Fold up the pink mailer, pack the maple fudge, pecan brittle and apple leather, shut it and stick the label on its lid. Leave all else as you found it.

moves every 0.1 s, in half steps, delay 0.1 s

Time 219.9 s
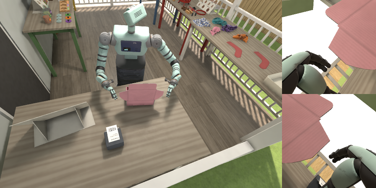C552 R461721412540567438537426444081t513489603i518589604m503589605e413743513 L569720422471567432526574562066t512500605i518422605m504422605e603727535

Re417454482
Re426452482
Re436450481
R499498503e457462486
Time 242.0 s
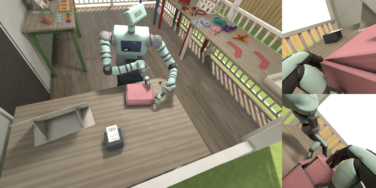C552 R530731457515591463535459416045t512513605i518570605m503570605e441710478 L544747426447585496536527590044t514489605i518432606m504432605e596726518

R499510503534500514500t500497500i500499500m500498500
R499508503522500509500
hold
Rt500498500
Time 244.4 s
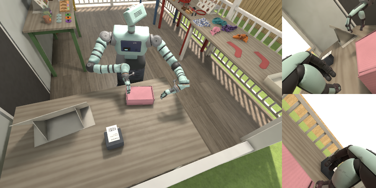C552 R482722427504585447517447417033t513517604i518563605m503563605e402703480 L559719418458590489580542543012t513476604i518452606m504451606e597709500

R416496449476512497500e441488525 L509460491482526491500t500495500i500506499m500506499
R413496448474512497500e444490526 L504474496488516495500t500495500m500505500
R414498449473512496500e450492525 Lt500495500m500504500
R416498449473510496500e458494523 Lt500495500
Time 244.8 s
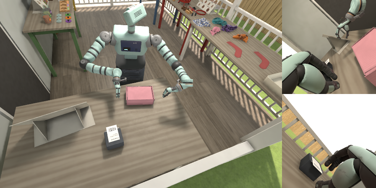C552 R463721414501573431508432427033t513517604i518563605m503563605e390701485 L560714417460591486586542529001t513471605i518458605m504457605e595704496

R416496449473510496500e465498524 L499498503500500500500t500495500
R416496449475512495500e472498521 Lt500495500
R416496449475512495500e481500516 Lt500495500
R423498454476510497500e487504513 Lt500493497i500505498m500503499
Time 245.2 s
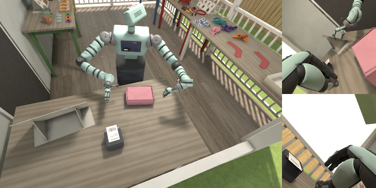C552 R446720403498560420501420440033t513517604i518563605m503563605e384700489 L560714417460591487586542529000t513467605i518457605m504458605e595704496

R433498460479510497500e493506508 Lt502483492i499512495m500506497
R460498478 Lt501490496i499508497m500503499
R488498495496502500500 Lt500497499i499503499m501500500
Lm500499500
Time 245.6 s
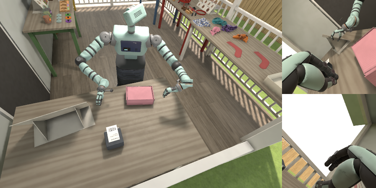C552 R435720396494550414497413450033t513517604i518563605m503563605e382700491 L560714417460591487586542529000t512464604i519459605m503460605e595704496

hold
Lt501497499i499502499m500501500 B500499501
Lm500501500 B500493508
B499480522
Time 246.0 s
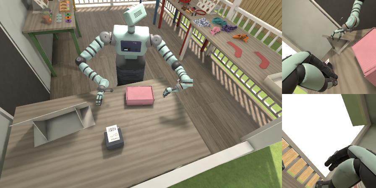C552 R436720395495550413498413450033t513517604i518563605m503563605e381701490 L561714418460590486585543530000t512465604i518458605m504459605e595704497

Lt500497499 B498467536
B498456548
B499447557
B499442564
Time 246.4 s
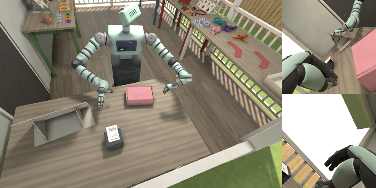C552 R440720391505550413503413450033t513517604i518563605m503563605e377701481 L562714427462590481581543540000t512465604i518458605m503459605e588704508

B499441565
B499444561
Lt501498499 B499449556
B499459546
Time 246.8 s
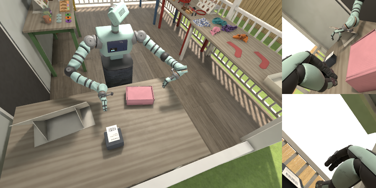C552 R449720383522550416513413452033t513517604i518563605m503563605e370701459 L561714443466591474572542555000t512465604i518458605m503459605e572704527

B499471532
B499484517
hold
hold
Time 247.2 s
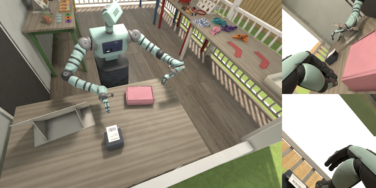C552 R454720380529550418517413453033t513517604i518563605m503563605e368701447 L560714449469591472567542561000t512466604i518458605m503459605e562704536

hold
hold
hold
R503520474
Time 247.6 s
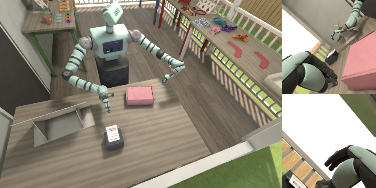C552 R454720381529550418517413453033t513517604i518563605m503563605e368701447 L561714449468591472567542560000t512466604i518458605m503459605e562704536

R508542449
R513548442
R515544445e553512493
R509524469
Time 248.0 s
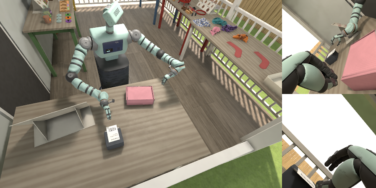C552 R457730368529550418517413453033t513517604i518563605m503563605e378704446 L561714449468591472567542560000t512466604i518458605m503459605e562704536

R501504493
R498498501
hold
R499500498t500502500i500497500m500498500
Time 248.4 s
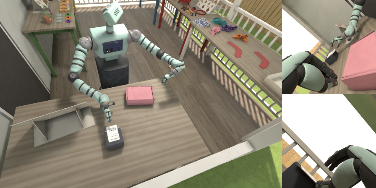C552 R457731367529550418517413453033t513517604i518563605m503563605e379704446 L561714449468591472567542560000t512466604i518458605m503459605e562704536

R504510487t500505500i500495500m500495500
R508520476 Lt500497499
R509520473t500504500i500495500m500495500
R509514473t500503500i500495500m500495500
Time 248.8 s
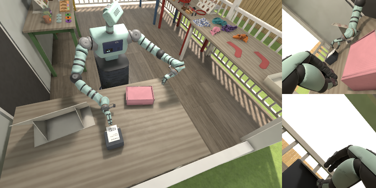C552 R459735363529550418517413453025t513521604i518558605m503558605e383706446 L561714449468591472567542560000t512466604i518458605m503459605e562704536

R509508478t500503500i500495500m500495500
R505504484t500503500i500495500m500495500 Lt501497499
R502500490t500504500i500495500m500495500
R501498497i500495500m500495500
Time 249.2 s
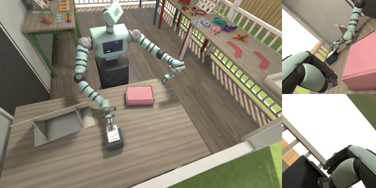C552 R460737358529550418517413453016t513524604i518553605m503553605e389707446 L561714449468591472567542560000t512466604i518458605m503459605e562704536

Rt500504500i500495500m500495500
Rt500504500i500495500m500495500
Rt500504500i500495500m500495500
Rt500504500i500494500m500495500
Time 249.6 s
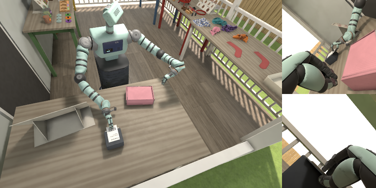C552 R461737358529550418517413453006t513528604i518547606m503547605e390707446 L561714449468591472567542560000t512466604i518458605m503459605e562704536

Rt500504500i500497500m500499500
Rt500504500i500500499m500500499
R498500501t500502500i500496499m500498499
R498498501t500507497i499493497m500495498
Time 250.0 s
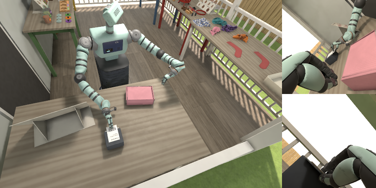C552 R461737358529550418517413453002t513531605i518544606m503545605e390707446 L561714450468591472567542560000t512466604i518458605m503459605e562704536

R498482501t501512495i499490496m500494498
R498462501t501513495i499489496
R499436503e479466486
R498414505e474454484
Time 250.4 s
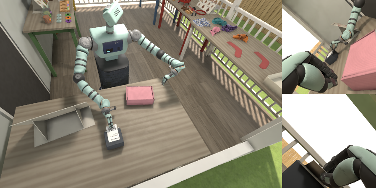C552 R461729358529550418517413453000t513533604i519541605m503543605e387702445 L561714449468591472567542560000t512466604i518458605m503459605e562704536

R501402511m501496498e472452485
R510402520500502500500e478456488
R527434549500504500500e493480495
R544472579500506500500e510508502
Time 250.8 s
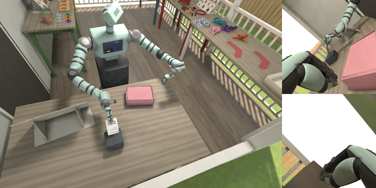C552 R462711361528550418516413453000t513533604i519541605m504543605e382695442 L561714449468591472567542560000t512466604i518458605m503459605e562704536

R551492593500508500500e525528505
R554498598499508498500e536540509
R556500597499508498500e545544513
R555502595500508500500e553546516
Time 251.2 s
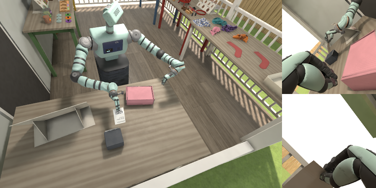C552 R476710384523550417513414451000t513533604i519541605m504543605e389702444 L561714449468591472567542560000t512466604i518458605m503459605e562704536

R553502596498508501500e560548521
R553502596500508500500e565548527
R553500596500508500500e571544534
R554500598499508498500e576542540 L493498499
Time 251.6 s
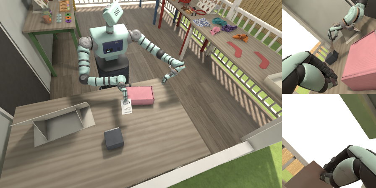C552 R488710406518550415510414451000t513533604i519541605m504543605e402712450 L561714449468591472567542560000t512466604i518458605m503459605e562704536

R553500596499508498500e577540546 L468502480
R552500595498508501500e577536551 L440506461
R552500595498508501500e578530557 L423508449
R552500595500508500500e576524562 L414508445
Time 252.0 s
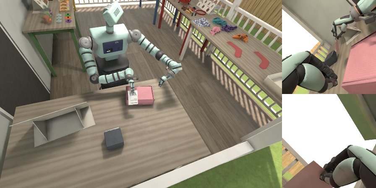C552 R500711427512550414507413451000t513533604i519541605m504543605e420720462 L550716442468591472567542560000t512466604i518458605m503459605e558707531

R547500588500508500500e570516563 L417506448
R541500576500506500500e558504553 L428506456
R523498545e534498528 L458502474
R505498515e510498506 L486500494499500498500
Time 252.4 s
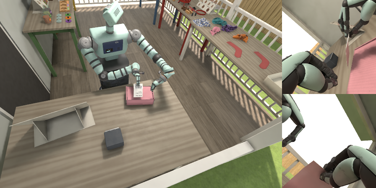C552 R508711443508550414505413450000t513533604i519541605m504543605e432722473 L536717432468591472567542560000t512466604i518458605m503459605e553709524

L496498500
hold
hold
hold
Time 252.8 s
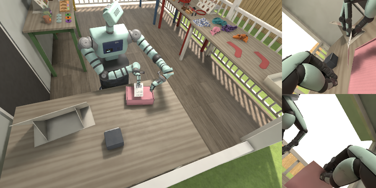C552 R508711443508550414505413450000t513533604i519541605m504543605e432722473 L535717432469591472568542560000t512466604i518458605m503459605e553709524

R496516504
R495534507
R495538512
R495536516500498500500
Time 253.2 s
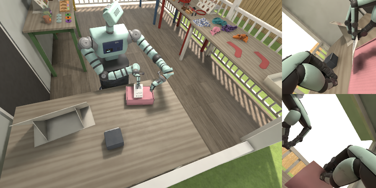C552 R508717444508550414505413450000t513533604i519541605m504543605e431725475 L535717432469591472568542560000t512466604i518458605m503459605e553709524

R497534520t502511496e496508504
R496534522e499502503 L494500501
R495534521e501504506 L468512498
R496536518e501504506 L439526495
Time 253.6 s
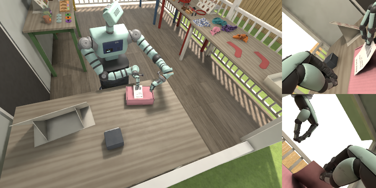C552 R507724448509550414506413451000t513533604i519541605m504543605e430726476 L534718432469591472568542560000t512466604i518458605m503459605e553709524

R496536515e503502505 L422534492
R496534511e503502505 L415536491
R496520506e501500502 L422536492500498500500
L432534494
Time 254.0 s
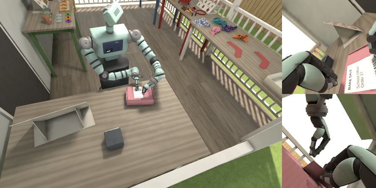C552 R507732451509550414506413451000t514533604i519541605m504543605e430727477 L515727430469591472568542561000t512466604i518458605m503459605e546718523

L456532498
L479528499
L491524500
L498520501
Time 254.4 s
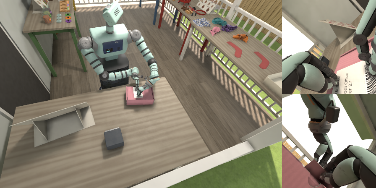C552 R507732451509550414506413450000t514533604i519541605m504542605e430727477 L509734429469591472567542561000t512465603i518458605m503459605e542721524

L499514503500500500500t501496499i500504499
Lt501493497i499508497m500503498
Lt502491497i499510496m501504498
Li499510496
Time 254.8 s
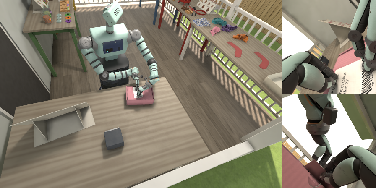C552 R507732451509550414506413450000t514533604i519541605m504542605e430727477 L509734429469591471567542561000t512462602i518457606m503458605e542722524

hold
L497508499t502491497i498509496m500504498
R500496500t501506498i499496499m500499500
R499494498502500499500t500501500i500501500m500500501
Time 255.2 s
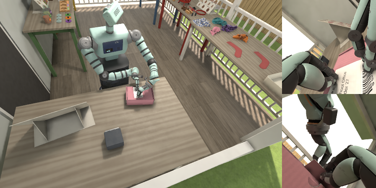C552 R507732451509550414506413450000t514533604i519541605m504542605e431727477 L509734429469591471567542561000t512460602i519459605m504459604e542722524

R500492496506500499500t500499500m500501500e502490490
R499490494509500500500t500498500i500502501m500502500e504488485
R499492494509500500500t500498500i500503501m500503499e502492490
R499492494507500501500t500498500i500504502m500504500
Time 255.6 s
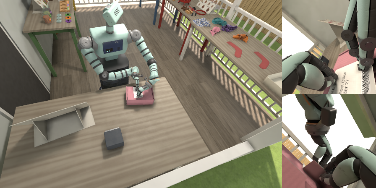C552 R507731450509554416505416446000t514530604i519541605m504543605e431725475 L509734429469591471567543561000t512460602i519458605m503459604e542722524

R500492496508500503500t500491500i500513500m500509500
R500494496510500502500t499483499i500517500m500512500
R498494496509500500500t499476499i499520500m500516501
R497494495509500500500t500475498i499516499m500513500
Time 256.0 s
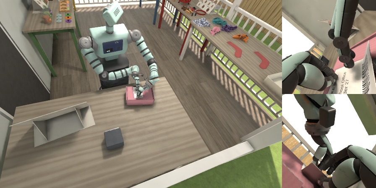C552 R507730449509560421506420440028t513516604i518557606m504556605e431724474 L509734429469591471567543561000t512460602i519458605m503459604e542722524

R498494496509500500500t499480498i499509500m500511501
R500492500510500502500t499485498m500506500
R499492503510500502500t500489498
R498492505509500500500t499491499
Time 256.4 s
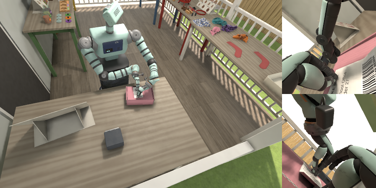C552 R507729448508566425507425435049t514504603i518566606m504566605e431724474 L509734429469591471567542561000t512460602i519458605m503459604e542722524

R498492510509500500500t499493499
R498490514510500502500t499495499e504496500
R498490514510500502500t499505501e506494499
R497492517510500502500t500511502e504500504
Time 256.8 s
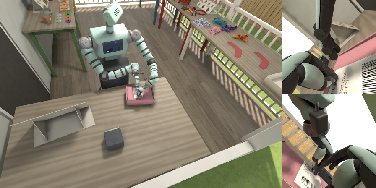C552 R507727450508571430507429430055t513499602i518566606m504566605e432723474 L509734429469591471567542561000t512460602i519458605m503459604e542722524

R497492520509500500500t500513502e505504509
R496492522509500500500e505504511
R497494517507500501500
R499496507
